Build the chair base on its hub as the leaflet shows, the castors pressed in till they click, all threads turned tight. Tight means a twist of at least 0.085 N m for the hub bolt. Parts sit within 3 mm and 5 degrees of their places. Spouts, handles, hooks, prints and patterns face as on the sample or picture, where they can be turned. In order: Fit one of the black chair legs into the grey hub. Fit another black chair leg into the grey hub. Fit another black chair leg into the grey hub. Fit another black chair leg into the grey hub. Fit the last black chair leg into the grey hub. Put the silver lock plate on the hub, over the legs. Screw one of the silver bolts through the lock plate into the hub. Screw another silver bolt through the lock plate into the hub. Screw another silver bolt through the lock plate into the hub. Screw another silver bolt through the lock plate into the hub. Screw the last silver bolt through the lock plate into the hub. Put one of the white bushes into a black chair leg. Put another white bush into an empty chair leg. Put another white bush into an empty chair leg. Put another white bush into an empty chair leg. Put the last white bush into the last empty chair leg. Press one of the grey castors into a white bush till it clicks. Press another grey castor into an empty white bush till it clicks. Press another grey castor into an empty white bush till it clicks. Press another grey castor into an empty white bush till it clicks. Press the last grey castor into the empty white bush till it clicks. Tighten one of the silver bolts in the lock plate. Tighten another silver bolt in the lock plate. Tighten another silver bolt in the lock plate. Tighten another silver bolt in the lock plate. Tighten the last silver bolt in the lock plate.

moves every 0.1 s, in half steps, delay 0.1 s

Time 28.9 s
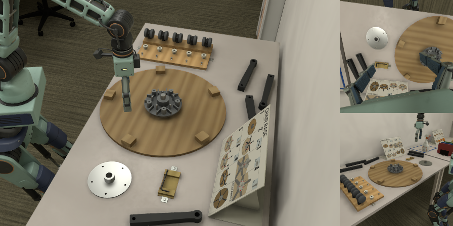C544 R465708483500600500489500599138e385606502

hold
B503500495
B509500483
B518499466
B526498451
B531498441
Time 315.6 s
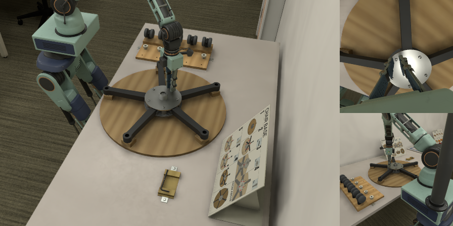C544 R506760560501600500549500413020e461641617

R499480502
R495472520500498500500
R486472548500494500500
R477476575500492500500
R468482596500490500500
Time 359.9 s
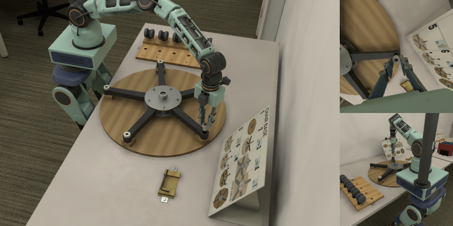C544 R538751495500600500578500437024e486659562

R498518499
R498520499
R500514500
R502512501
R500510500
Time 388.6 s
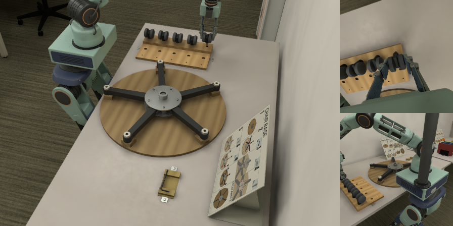C544 R556755659501600501597500474048e476650648

R494414445499490502500
R491430416499486502500
R489456397499484502500e488456459
R488478387499482502500
R489490382499482502500
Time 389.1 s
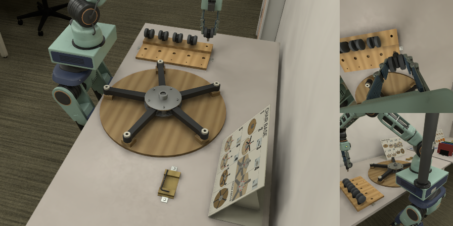C544 R554738638501600500599500486048e472636639

R488498379497482501500
R487500381497480501500
R486500383498480499500
R488498384500482500500
R489498382497480501500
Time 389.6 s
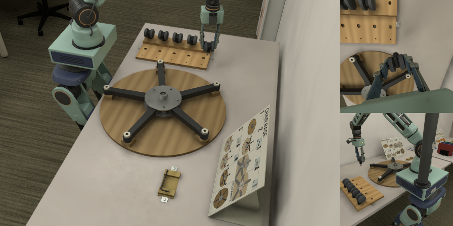C544 R550737606501600499600499504048e472629625

R490500380497480501500
R487500381498482499500
R487500381498482499500
R487500381497480501500e511508448
R489500382499480502500e514512447
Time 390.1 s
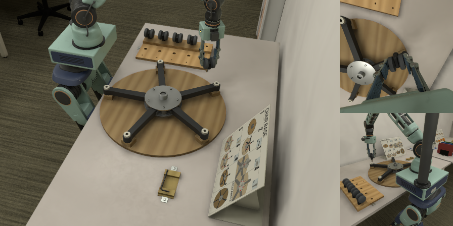C544 R547737573501600498597500523048e475628609

R489500382500482500500
R487498381498482499500
R487498381498480499500
R489500382498480499500
R489502382498480499500
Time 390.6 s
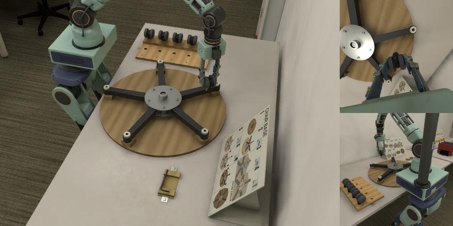C544 R544737540501600498592500540048e478631592

R487500381498482499500
R487500381498482499500
R489504382498480499500
R490510388498482499500
R490514399497484498500
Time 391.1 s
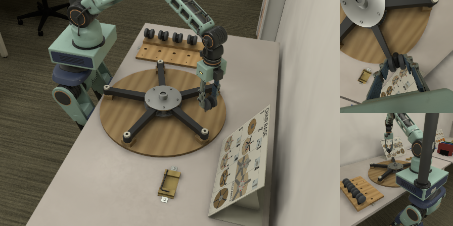C544 R541738508501600498583500556048e480641571

R492520426497488498500
R496522457498494499500
R499516483
R500506496498498499500
R500500500
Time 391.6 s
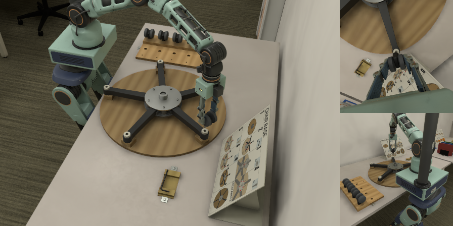C544 R539743494502600497578500562048e480651559

R500500500500500500500
R500500500
hold
hold
hold
R500510500
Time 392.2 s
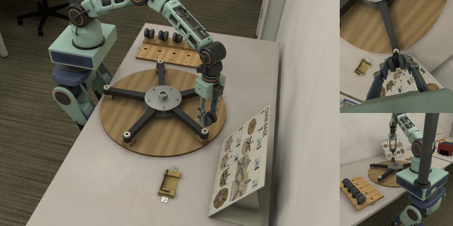C544 R539742494503600496578500563048e480650559

R502520501
R503522499
R501518498
R500516500
R499514502
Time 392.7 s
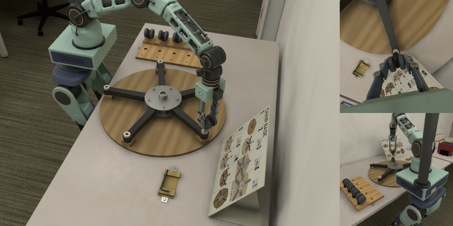C544 R539747494502600496578500563048e481652558

hold
hold
hold
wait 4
R498508499
R498518499
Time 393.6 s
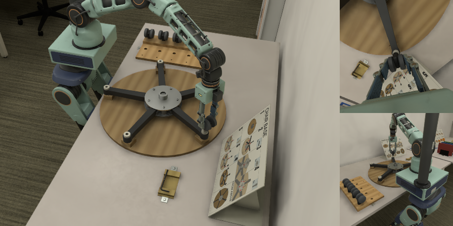C544 R539748494503600497578500563048e481653558

R498524499
R500522500
R500520500
R500518500
R498522499500500500500
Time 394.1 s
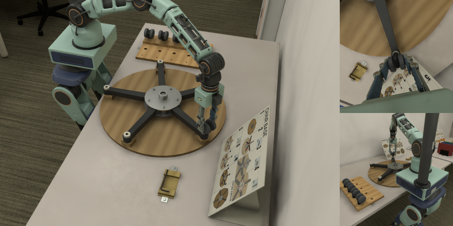C544 R539753494503600497578500563048e482655557

R498528499
R498530499
R498528499
R498516499
R498506499e504498509
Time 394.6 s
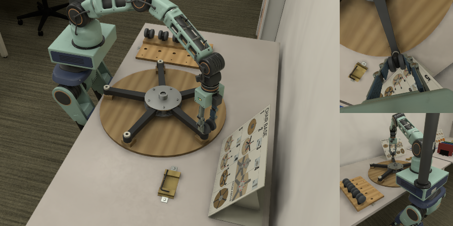C544 R539753494503600497578500563048e482656557

R498502499
hold
hold
R498502499500500500515
hold
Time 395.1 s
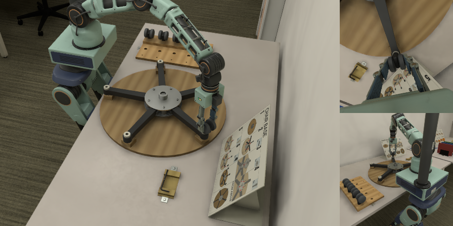C544 R539753494503600497578500563048e482655558

hold
hold
R502490501
R502476501
R501458503
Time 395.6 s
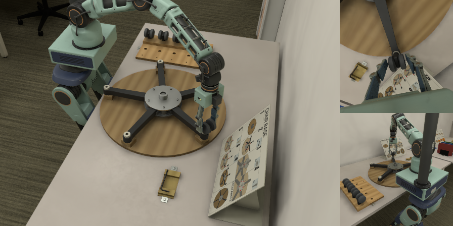C544 R539752494503600497578500563063e482655558

R500444504
R499442528500504500500
R498456567502510501500
R501474597502516501500
R499486610501518503500
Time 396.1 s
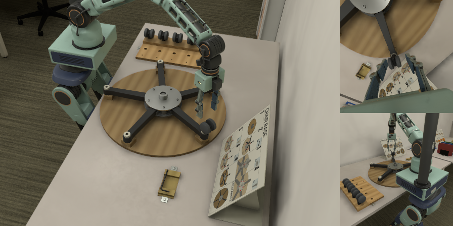C544 R539739503503600497581499559063e480645564

R497494614501518503500
R497498614502518501500
R497500614502518501500
R498498612502518501500
R501500616502518501500
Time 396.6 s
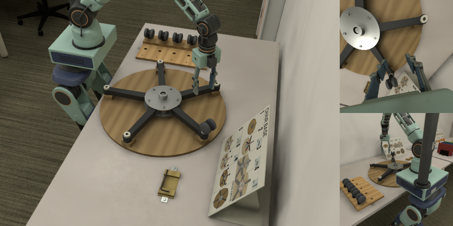C544 R538738535502600497590499543063e476631585

R499500615502518501500e487478570
R497500614502518501500
R497500614502518501500
R499500615502518501500
R499500615502518501500
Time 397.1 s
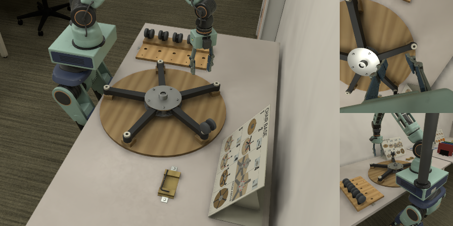C544 R538738566501600498596499527063e471624603

R499500615502518501500
R499500615502518501500
R498500612502518501500
R498500612502518501500
R499500615502518501500
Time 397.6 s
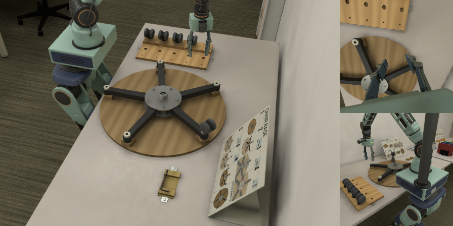C544 R537738598500600498599500510063e466622618

R498500617502518501500
R499500615503518499500
R499500615503518499500
R497502614500516500500e487516555
R498502612500516500500e487518555
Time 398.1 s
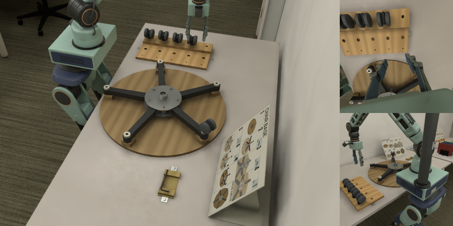C544 R537738629500600499600500493063e461623632

R500506613503518499500e490522550
R498514612503518499500e495526549
R499530603503516499500
R499546584501514498500
R499552558500510500500
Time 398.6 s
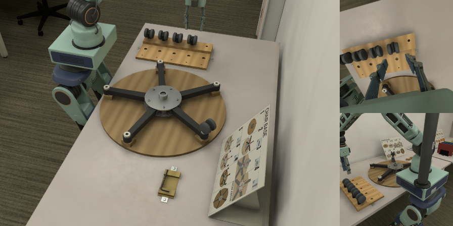C544 R536743659500600500597500477063e459630646

R501544529
R501528510503500499500
R499514502
hold
hold
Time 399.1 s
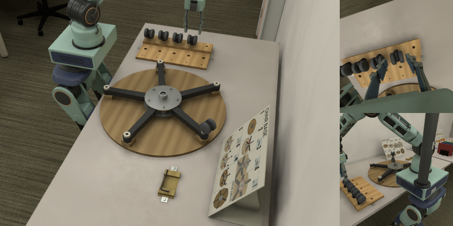C544 R536751665500600500597500474063e462636651

R501500498
hold
hold
hold
R500514500500500500494
R500530500
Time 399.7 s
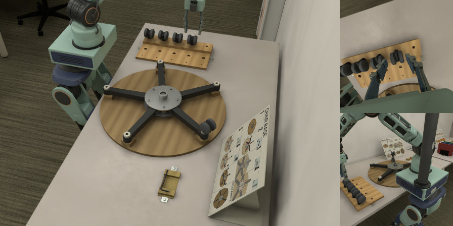C544 R536751665500600500597500474062e462636651

R501542498
R501546498
R501540498
R500530500
R500516500
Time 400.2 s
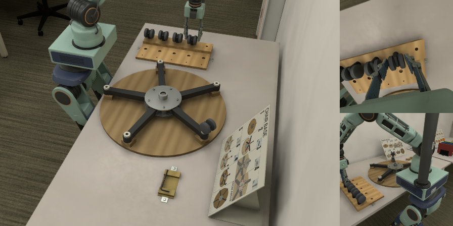C544 R536762664500600500597500474057e465641653

hold
hold
R500498500500500500473
hold
hold
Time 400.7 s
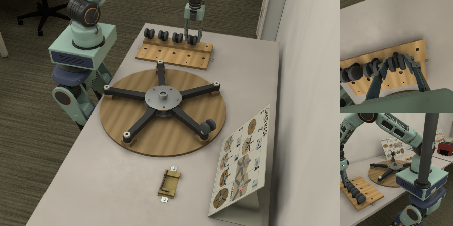C544 R536763664500600500597500474050e466642653

hold
hold
hold
hold
hold
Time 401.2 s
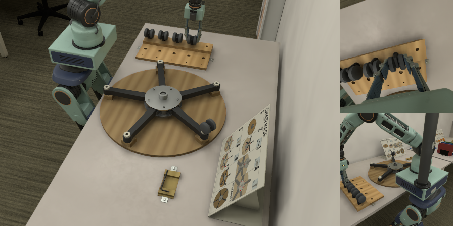C544 R536763664500600500597500474048e466642653

R500484500
R500466500
R501448498
R501436494500496500500
R506422475500484500500
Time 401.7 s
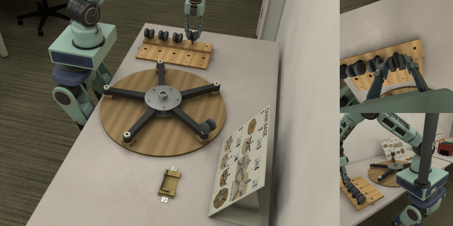C544 R536755664500600500597500475048e464639652

R511416453500470500500
R517432428499454502500
R521452409497440501500
R523474403497434501500
R524488402499434502500
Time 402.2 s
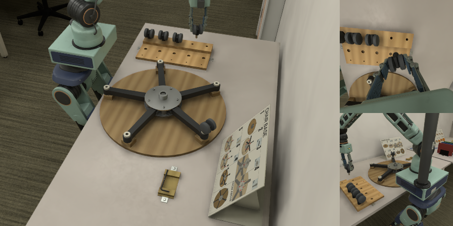C544 R541738647501600500599499515048e462628640

R525496403499434502500
R525500403498434499500e521496452
R524500402498434499500
R523498403498434499500
R524498402498432499500
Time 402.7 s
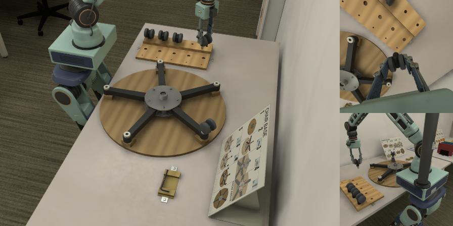C544 R547737620501600499572500570048e468626625

R524500402498434499500
R524500402498434499500
R523500403499434497500
R523502403499434497500
R524504404499434497500
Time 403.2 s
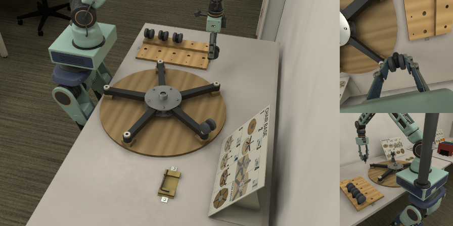C544 R554737593503600499516500599048e474627608

R522510408500438500500
R520514416500444500500
R514522440499458497500
R509524463499474497500
R505514484498488499500
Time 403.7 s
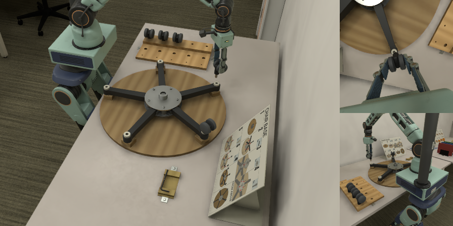C544 R559741572504600501468500595048e479633592

R502504497
R500500500
R500500500500500500500
R500500500
hold
hold
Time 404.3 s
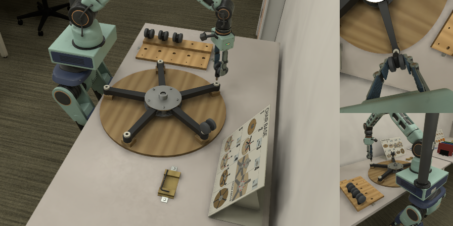C544 R559742570504600501464501593048e480634591

R502510501
R502520501
R502522501
R502518501
R500516500
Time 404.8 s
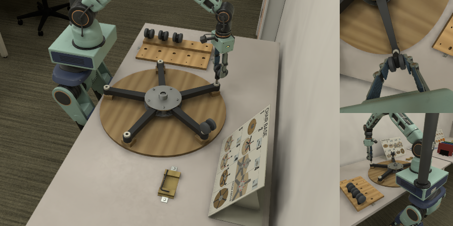C544 R560746571504600501464501593048e481636590

R500512500
R500506500
hold
hold
R500508500
R500518500
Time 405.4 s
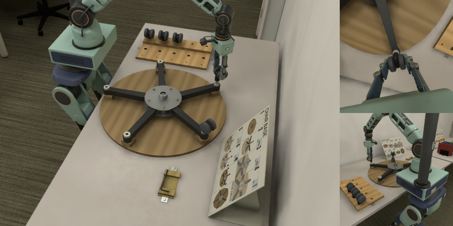C544 R560748571504600501464501593048e482637590

R500524500
R500522500
R500520500
R500516500
R500522500500500500500
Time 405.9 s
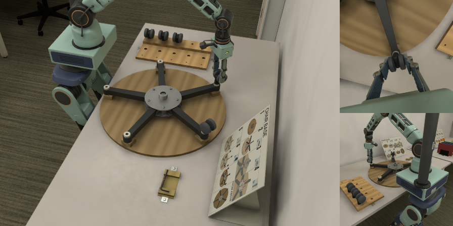C544 R560753571504600501464501593048e484639590

R500526500
R500528500
R500526500
R500516500
R500506500
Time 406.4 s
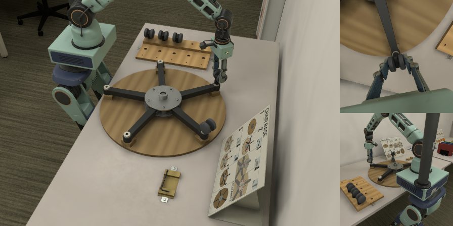C544 R560753571504600501465501593048e484639589

R500502500
hold
hold
R500502500500500500515
hold
hold
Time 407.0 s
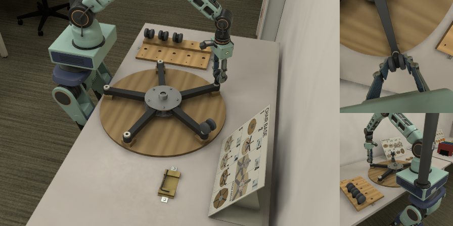C544 R560753571504600501465500593052e484639590

hold
hold
hold
R500492500
R500478500
R499460502e489484510
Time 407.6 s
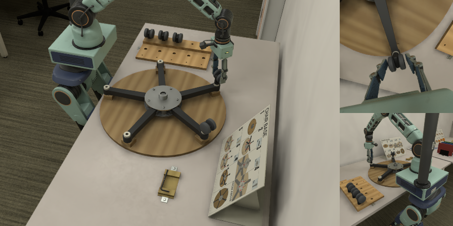C544 R560752571504600501464500593063e484639590

R500446504500504500500e484478514
R495448520500518500500
R486464541499540502500
R482484559501556503500
R481492568501562503500
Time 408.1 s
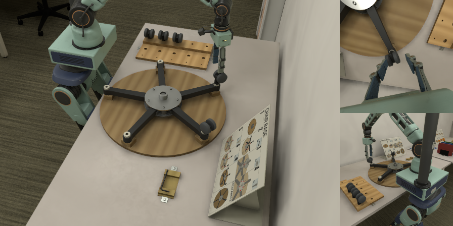C544 R558741577504600500485500599063e479632595

R479496564499562502500
R478496569499564502500
R478498569501564503500
R479500567502566501500
R480500566500564500500
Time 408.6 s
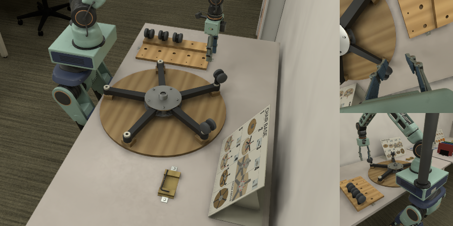C544 R552740596502600499543500590063e475628609

R478500569502564501500
R478500569501564503500
R479500567501564503500
R479500567502564501500e482500552
R479502567500564500500
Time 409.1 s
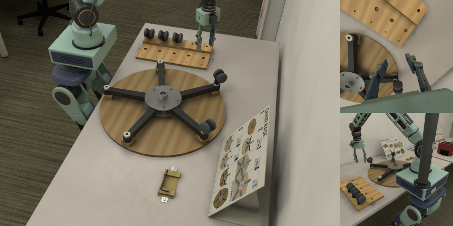C544 R546740614500600499587500549063e470627622

R478500569500564500500
R478500569502564501500
R480500563502560501500
R484500556500554500500
R489500545501542498500
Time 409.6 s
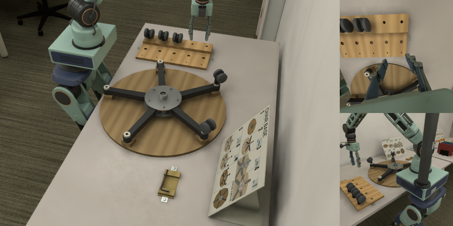C544 R540740632500600499600500492063e464627635

R491500530501528498500
R496500514502516501500
R499500506
R499500502500500500500
R500500500
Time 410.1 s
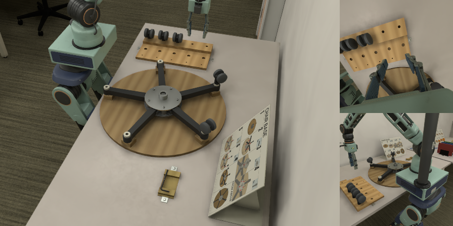C544 R539740638500600500596500473063e462628639

hold
hold
hold
R500502500
hold
hold
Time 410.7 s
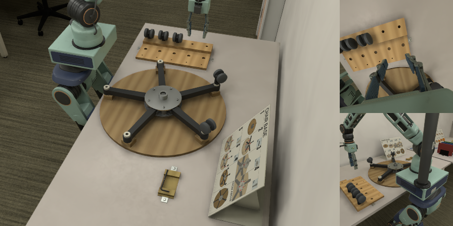C544 R539740638500600500596500474063e462628639

hold
B497502500
B490508500
B481516500
B473523500
B466528500
